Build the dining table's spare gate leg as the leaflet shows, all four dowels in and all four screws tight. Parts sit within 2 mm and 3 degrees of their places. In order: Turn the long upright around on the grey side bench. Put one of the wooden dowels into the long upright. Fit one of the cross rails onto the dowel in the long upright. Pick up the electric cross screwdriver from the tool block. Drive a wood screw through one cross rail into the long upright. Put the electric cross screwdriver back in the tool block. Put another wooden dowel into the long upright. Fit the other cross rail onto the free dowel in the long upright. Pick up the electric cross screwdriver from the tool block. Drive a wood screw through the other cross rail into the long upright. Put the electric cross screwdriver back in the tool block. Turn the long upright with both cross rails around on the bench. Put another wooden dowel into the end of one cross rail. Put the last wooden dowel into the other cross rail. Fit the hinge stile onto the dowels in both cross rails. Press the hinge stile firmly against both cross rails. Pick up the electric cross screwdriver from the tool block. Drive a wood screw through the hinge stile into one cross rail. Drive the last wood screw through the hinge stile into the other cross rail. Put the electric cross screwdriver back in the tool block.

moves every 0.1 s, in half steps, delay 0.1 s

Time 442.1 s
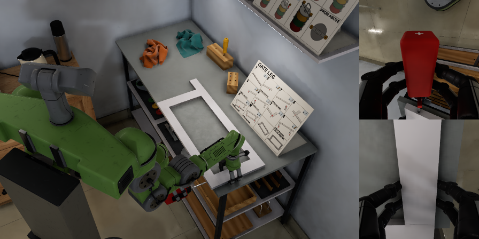C547 R554865502501600501544500410052t519466645i518534646m482534645r482466645e498784450 L494865476535591479459535584034t519524644i518474644m482475644r482526645e398798470

hold
R481514488 L522484509
hold
L524484511
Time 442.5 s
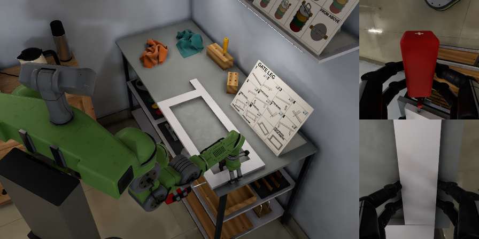C547 R554865502501600501544500410052t519466645i518534646m482534645r482466645e498784450 L494865476535591479459535584034t519524644i518474644m482475644r482526645e398798470

hold
hold
hold
hold
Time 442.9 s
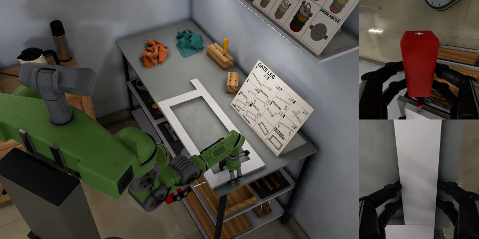C547 R554865502501600501544500410052t519466645i518534646m482534645r482466645e498784450 L494865476535591479459535584034t519524644i518474644m482475644r482526645e398798470

hold
L521486508
hold
L519486509
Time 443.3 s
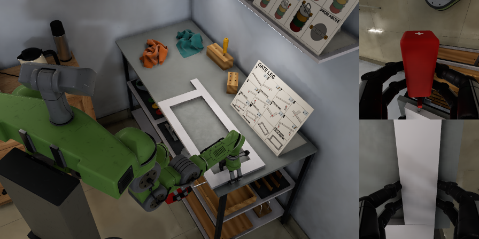C547 R554865502501600501544500410052t519466645i518534646m482534645r482466645e498784450 L495865476535591479459535584034t519524644i518474644m482475644r482526645e398798470

hold
hold
L521484508
hold
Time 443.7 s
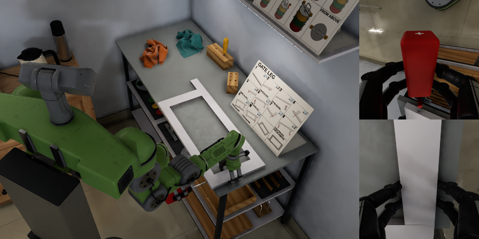C547 R554865502501600501544500410052t519466645i518534646m482534645r482466645e498784450 L495865476535591479459535584034t519524645i518474644m482475644r482526645e398798470

hold
hold
L521486511
hold
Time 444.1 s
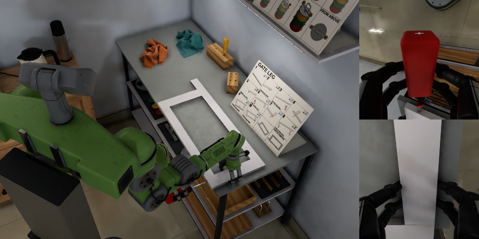C547 R554865502501600501544500410052t519466645i518534646m482534645r482466645e498784450 L495865476535591479459535584034t519524645i518474644m482476644r482526645e398798470

L522484509
L522484509
hold
hold
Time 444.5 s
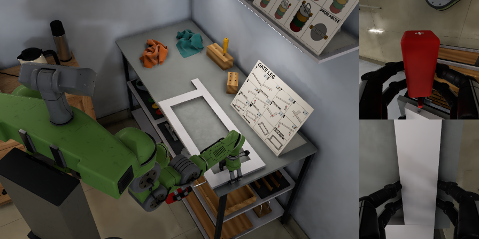C547 R554865502501600501544500410052t519466645i518534646m482534645r482466645e498784450 L495865476535591479459536584034t519524645i518474644m482476644r482526645e399798470

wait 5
R481512488 L521486508
R482512489 L517486506
R485508492 L513488505
R488506492 L508490503
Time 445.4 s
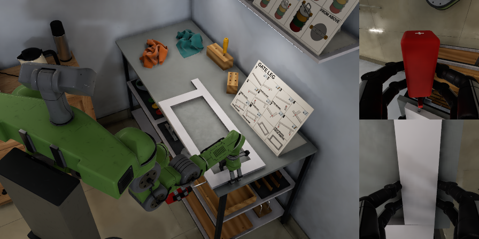C547 R554865502501600501544500410052t519466645i518534646m482534645r482466645e499783450 L495865476536591479459536584034t519525645i518474644m482476644r482526645e398798470

R490504495 L503494503
R492500497 L497494500
R494500497 L492496497
R496498498 L485496492
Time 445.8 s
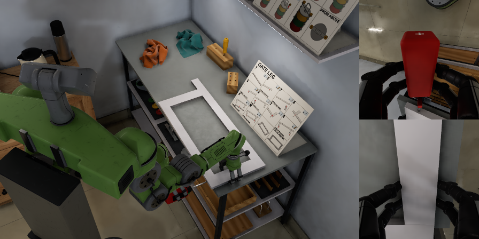C547 R554865502500600500544500410052t519466645i518534646m482534645r482466645e499783450 L494865476537591480459535584034t519525644i518474644m482476644r482526645e397799469

L476496489
L475496488
L478498491
Rt500539483i500446471m500446472r500554472 L482498492
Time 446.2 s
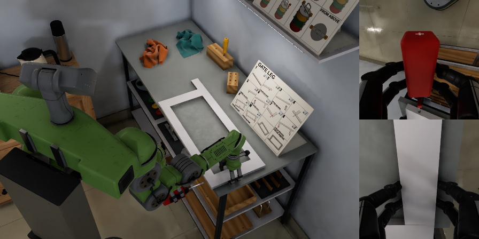C547 R554865502500600500543500410052t519466645i518534646m482534645r482466645e499783450 L491865474537591481459534585034t519525645i518474644m482475644r482526645e393799468

Rt500514497i500478495m500479495r500521495
Rt500499500i500500501m500500501r500500501
Rt500499500i500501500m500501500r500499500
Rt500499500i500501500m500501500r500499500
Rt500499500i500501500m500501500r500499500
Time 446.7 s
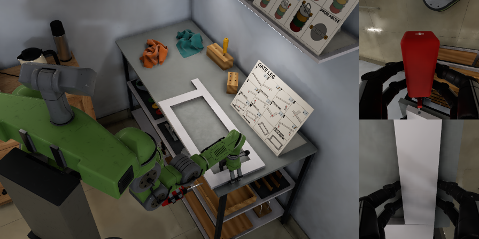C547 R554865502500600500544500410058t519463646i518537646m482537646r482463646e499783450 L489865474537591481459534585034t519525645i518474644m482475644r482526645e391799468

Rt500495500i500505500m500505500r500495500
Rt500488500i500511500m500512500r500489500
Rt500491501i500513500m500513500r500488500
Ri500512500m500512500r500489500
Ri500508500m500508500r500495500
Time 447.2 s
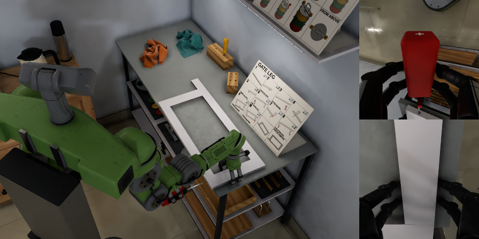C547 R554865502500600500544500410076t519454646i518545646m482545646r482454646e499783450 L489865474537591481459534585034t519525645i518474644m482475644r482526645e391799468

hold
Ri500502500m500502500r500501500
Ri500500501m500499500
Ri500499500r500502500
Ri500498500m500497500
Ri500497500m500496500r500502500
R497494500i500496500m500496500r500502500 L497494500
R497476500i500495501r500503501 L496474498
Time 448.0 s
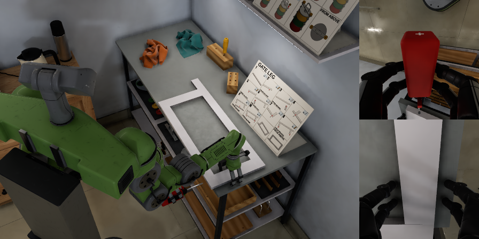C547 R554865502500600500544500410082t519453647i518551646m482549646r482451646e499783450 L489865474537591481459534585034t519525645i518474644m482475644r482526645e391799468

R497452500r500502500 L494450497
R499428499i500498500r500501500 L493424496
R497412497t500496500i500504500m500503501r500496500 L490408495
R490406495t500494500i500506499m500505500r500493500 L492398497
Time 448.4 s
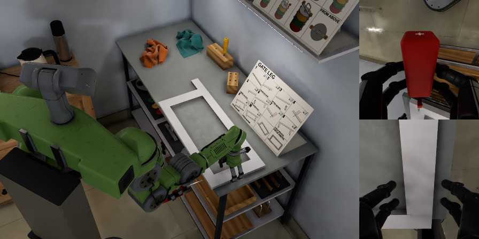C547 R554857502500600501544500410078t519453647i518547647m482548646r482454646e498780449 L488856473537591481459534585034t519525645i518474644m482475644r482526645e390797467

R482406492i500506500m500505500r500494500 L492402497
R472412488 L493416496
R465420483 L494434497
R462436483e477482484 L496462498
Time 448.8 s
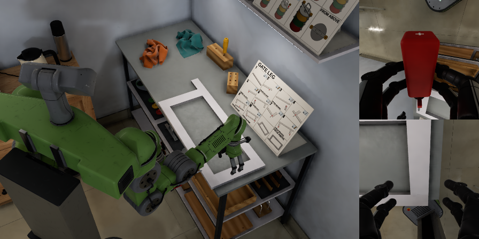C547 R550836500501600501544500410090t519447647i518553647m482553646r482447647e493772445 L487835473537591482459534585034t519525645i518474644m482475644r482526645e390791467

R467452485e481492488
R479474489e492498494
R492490497
hold
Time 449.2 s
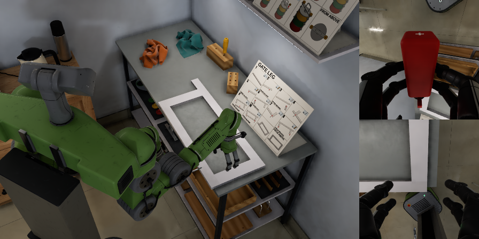C547 R545827497501600501544500410090t519447647i518553647m482553646r482447647e490771443 L487833473537591481459534585034t519525645i518474644m482475644r482526645e390790467

hold
hold
B503503497
B507509493
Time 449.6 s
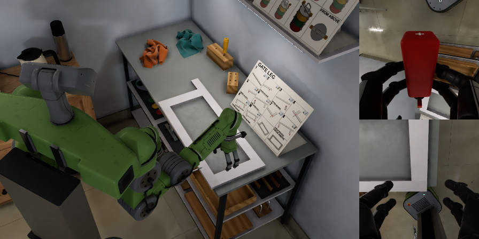C547 R545828498500600500544500410090t519447647i518553647m482553646r482447647e490771443 L487833473537591481459534585034t519525645i518474644m482475644r482526645e390790467

B512516487
B517521482
B523527477
B528533472
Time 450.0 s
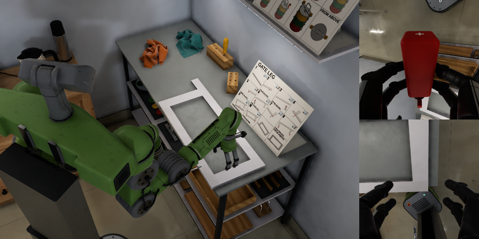C547 R545827499500600501541501409090t519447647i518553647m482553646r482447647e488771447 L486833476536591480462534586034t519525645i518474644m482475644r482526645e389790475

B532539468
B535542464
B539546461
B542549457
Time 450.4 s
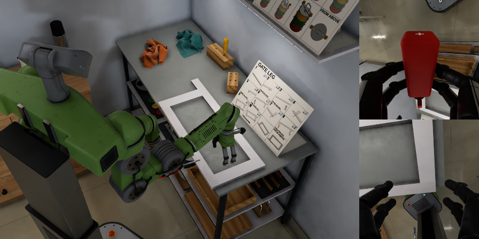C547 R544827507500600500531500405090t519447647i518553647m482553646r482447647e481771463 L483833490534591476471534590034t519525645i518474644m482475644r482526645e386790502

B545552455
R499498501 B547554453
B548556452
B548556451
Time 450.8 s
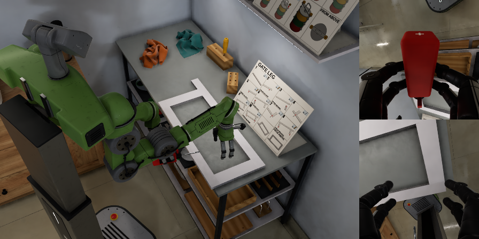C547 R545827516500600500518500402090t519447647i518553647m482553646r482447647e477771481 L482833507530591472483534593034t519525645i518474644m482475644r482526645e388790532

B548556452
B548555453
B546554454
B544551455
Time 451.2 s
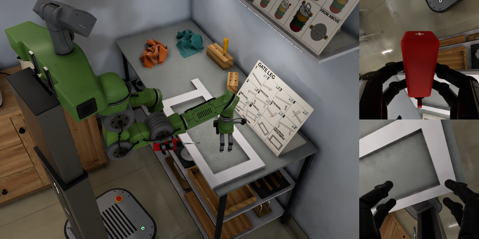C547 R546827525500600500504500400090t519447647i518553647m482553646r482447647e474771500 L483833526526591468497534594034t519525645i518474644m482475644r482526645e393790563

B541548458
B538545461
B534541465
B531536469
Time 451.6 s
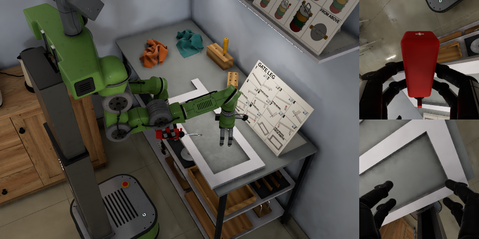C547 R549827533500600500492500400090t519447647i518553647m482553646r482447647e474771515 L486833541522591465508534594034t519525645i518474644m482475644r482526645e401790588

B526531474
B521526479
B516520483
B511513488
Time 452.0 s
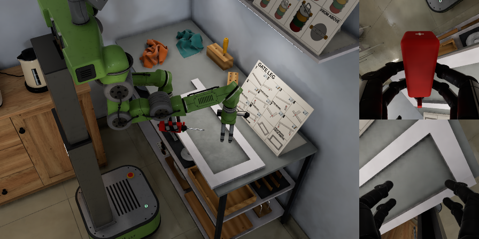C547 R551827538500600500485500401090t519447647i518553647m482553646r482447647e475771525 L489833550519591463515534593034t519525645i518474644m482475644r482526645e407790602

Li499558454m499557454r499441454 B505506494
hold
hold
hold
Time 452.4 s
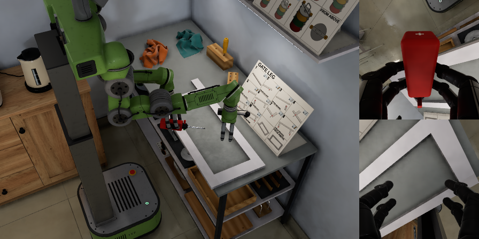C547 R551827538500600500483500401090t519447647i518553647m482553646r482447647e475771526 L490833552519591463516534593034t519525645i518474644m482476644r482526645e408790603

hold
hold
hold
hold
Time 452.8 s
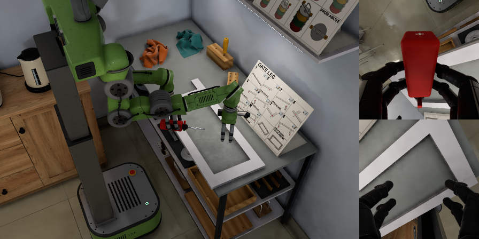C547 R551827538500600500483500401090t519447647i518553647m482553646r482447647e475771526 L490833551519591463516534593034t519525645i518474644m482476644r482526645e408790603

hold
L499496501500498500500
L510492510494490503500
L525488521487480504500
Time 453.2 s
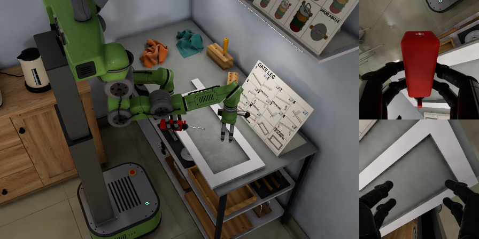C547 R551827538500600500483500401090t519447647i518553647m482553646r482447647e475771526 L490832552519591463515534593034t519525645i518474644m482476644r482526645e408790604

L540482531480470508500
L548480540476462509500
L554476543473458509500
L555478544471456510500
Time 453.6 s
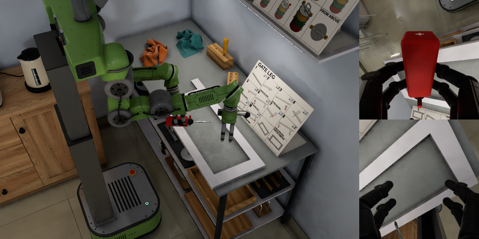C547 R551827538500600500483500401090t519447647i518553647m482553646r482447647e475771526 L499829558523586455491548587034t519525645i518474644m482476644r482526645e411789605

L556476546471456510500
L555476550471456510500
L555476553471456510500
L556478554471456510500
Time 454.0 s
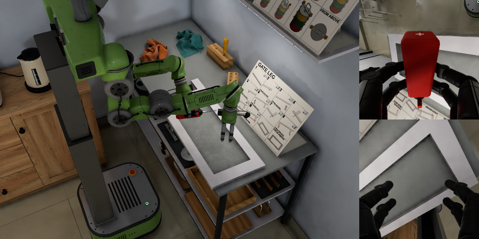C547 R551827538500600500483500401090t519447647i518553647m482553646r482447647e475771526 L512825568532578446462563568034t519525645i518474644m482476644r482526645e416788608

L558478556471456510500
L556478557470456509500
L555476558470458509500
L553474563470458509500
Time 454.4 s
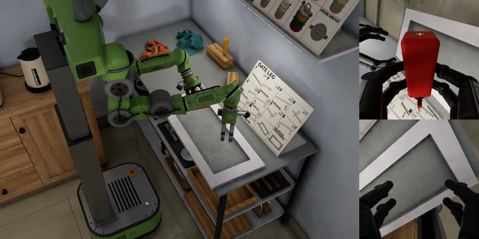C547 R551827538500600500483500401090t519447647i518553647m482553646r482447647e475771526 L525821579544569442439570537034t519525645i518475644m482476644r482526645e421787611

L554472567469458507500i499558454m499557454r499441454
L553472568469458507500i499558454m499557454r499441454
L553472568467458509500i499558454m499557454r499441454
L553470571467458509500i499558454m499557454r499441454
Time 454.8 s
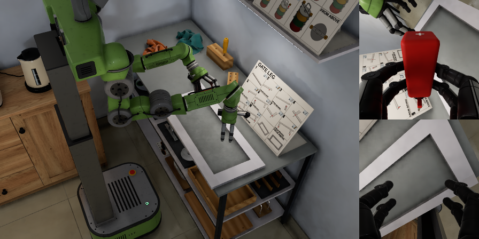C547 R551827538500600500483500401090t519447647i518553647m482553646r482447647e475771526 L537815593557559443429570501034t518525644i518475644m482476644r482526645e426785615

L551472575467458506500i499558454m499557454r499441454
L550472577467458506500i499558454m499557454r499441454
L547472579466458504500i499558454m499557454r499441454
L545472581465458503500i499558454m499557454r499441454
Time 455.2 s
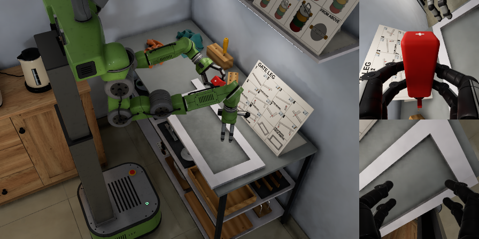C547 R551827538500600500483500401090t519447647i518553647m482553646r482447647e475771526 L549810609571549449430561463034t518525644i518475644m482476644r482526645e431784620

L544472582465460503500i499558454m499557454r499441454
L544472585465460503500i499558454m499557454r499441454
L542474586465458503500i499558454m499557454r499441454
L538480588465460500500i499558454m499557454r499441454
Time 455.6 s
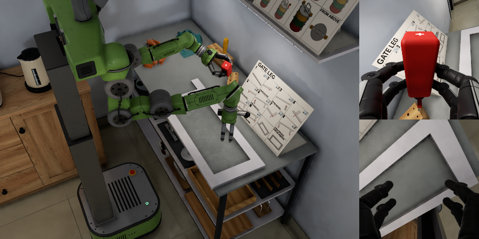C547 R551827538500600500483500401090t519447647i518553647m482553646r482447647e475771526 L559804627583539459444545430034t518525644i518475644m482476644r482526645e436781625

L535482590463460499500i499558454m499557454r499441454
L531486592463460499500i499558454m499557454r499441455
L529486590463460499500i499558454m499557454r499441455
L528490589465462497500i499558454m499557454r499441455
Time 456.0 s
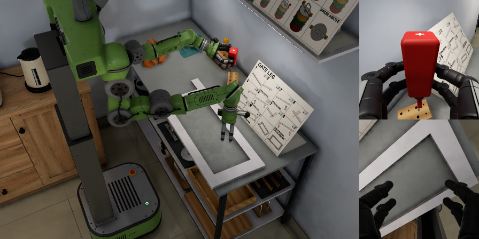C547 R551827538500600500483500401090t519447647i518553647m482553646r482447647e475771526 L566802645591531473465525410034t518525644i518474644m482475644r482526645e439780629

L524498576470466498500i499558454m499557454r499441455
L518510560477474499500i499558454m499557454r499441455
L510524537486482500500i499558454m499557454r499441455
L504532519493490498500i499558454m499557454r498441455
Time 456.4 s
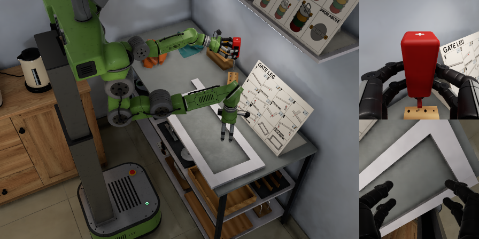C547 R551827538500600500483500401090t519447647i518553647m482553646r482447647e475771526 L573802663596525489488503401034t518525644i518474644m482475644r482526645e444778634

L499534501i499558454m499557454r498441455
L497526497i498558454m499557454r498441455
L497512497i498558454m498557454r498441455
Li498558454m498557454r498441455
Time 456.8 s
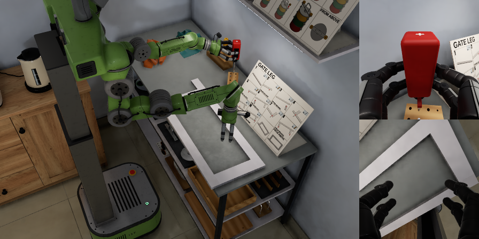C547 R551827538500600500483500401090t519447647i518553647m482553646r482447647e475771526 L573809664597525492491501400034t518525644i518474644m482475644r482526645e444781635

Li498558454m498557454r498441455
Li498558454m498557454r498441455
Li498558454m498557454r498441455
Lt501455472i498558454m498557454r498441455
Li498558454m498557454r498441455
L497496497i498558454m498557454r498441455
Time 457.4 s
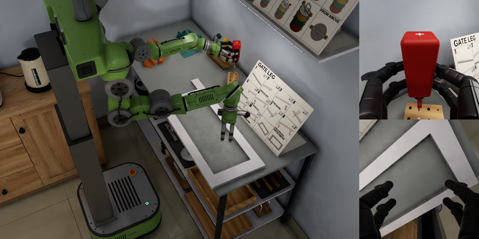C547 R551827538500600500483500401090t519447647i518553647m482553646r482447647e475771526 L573810664597525492491501400034t520525644i518474644m482476644r482526645e444781635

Lt499455472i498558454m498557454r498441455
Li498558454m498557454r498441455
Li498558454m498557454r498441455
Li498558454m498557454r498441455
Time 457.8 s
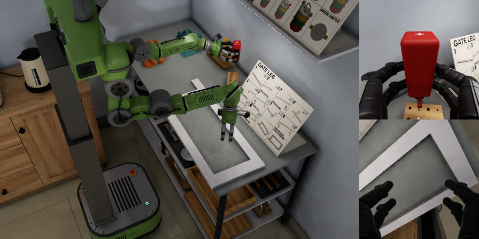C547 R551827538500600500483500401090t519447647i518553647m482553646r482447647e475771526 L573810664597525492491501400034t519525644i518474644m482476644r482526645e444781634

L491496505i498558454m498557454r498441455
L481496515i498558454m498557454r498441455
L481496518i498558454m498557454r498441455
L487494509i498558454m498557454r498441455
Li498558454m498557454r498441455
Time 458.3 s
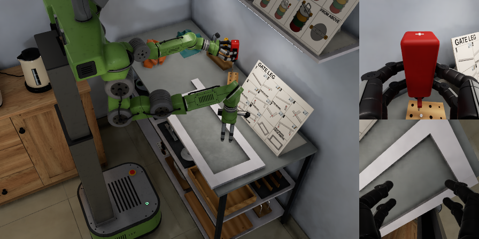C547 R551827538500600500483500401090t519447647i518553647m482553646r482447647e475771526 L571810667597525492491501400034t519525644i518474644m482476644r482526645e443781635

L497496500i498558454m498557454r498441455
Li498558454m498557454r498441455
Li498558454m498557454r498441455
L495498494i498558454m498557454r498441455
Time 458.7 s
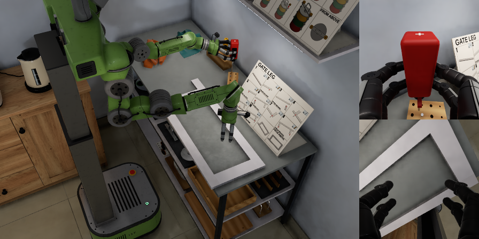C547 R551827538500600500483500401090t519447647i518553647m482553646r482447647e475771526 L571809667597525492491501400034t519525644i518474644m482476644r482526645e443781635

L489502485i498558454m498557454r498441455
L486504483i498558454m498557454r498441455
L490504490i498558454m498557454r498441455
L496504496i498558454m498557454r498441455
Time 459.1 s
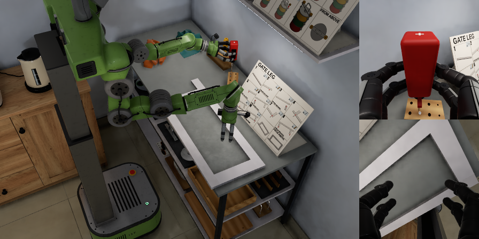C547 R551827538500600500483500401090t519447647i518553647m482553646r482447647e475771526 L569811665597525492491501400034t519525644i518474644m482476644r482526645e441783634

L497506500i498558454m498557454r498441455
L497506500i498558454m498557454r498441455
L497506500i498558454m498557454r498441455
L496508498i498558454m498557454r498441455
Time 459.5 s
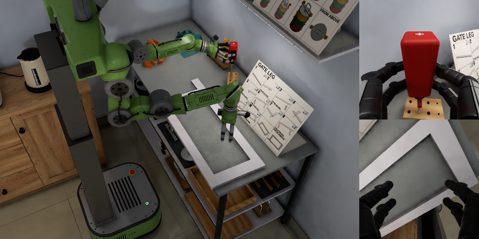C547 R551827538500600500483500401090t519447647i518553647m482553646r482447647e475771526 L569813665597525492491501400034t519525644i518474644m482476644r482526645e441784634

L497506500i498558454m498557454r498441455
L497508500i498558454m498557454r498441455
L497510500i498558454m498557454r498441455
L496512498i498558454m498557454r498441455
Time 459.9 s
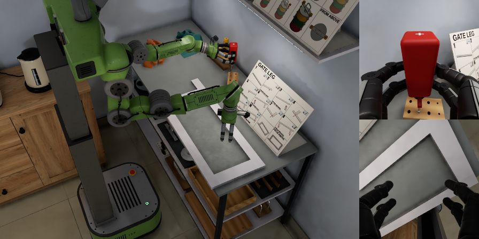C547 R551827538500600500483500401090t519447647i518553647m482553646r482447647e475771526 L569813665597524492491501400034t519525644i518474644m482476644r482526645e441784634

Li498558454m498557454r498441455
Li498558454m498557454r498441455
Li498558454m498557454r498441455
Li498558454m498557454r498441455
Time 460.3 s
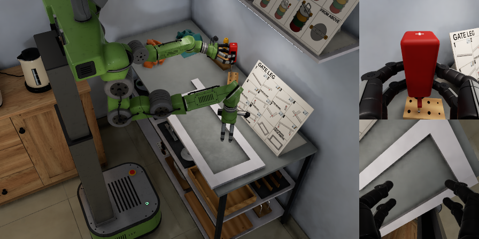C547 R551827538500600500483500401090t519447647i518553647m482553646r482447647e475771526 L569813665597524492491501400034t519525644i518474644m482476644r482526645e441784634

Li498558454m498557454r498441455
Li498558454m498557454r498441455
Li498558454m498557454r498441455
L497504500i498558454m498557454r498441455
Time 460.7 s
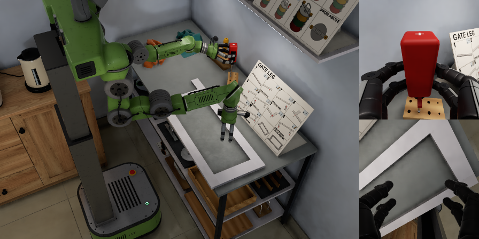C547 R551827538500600500483500401090t519447647i518553647m482553646r482447647e475771526 L569813665597524492491501400034t519525644i518474644m482476644r482526645e441784634

L496496498i498558454m498557454r498441455
L496486498i498558454m498557454r498441455
L499474499i498558454m498557454r498441455
L499460499i498558454m498557454r498441455
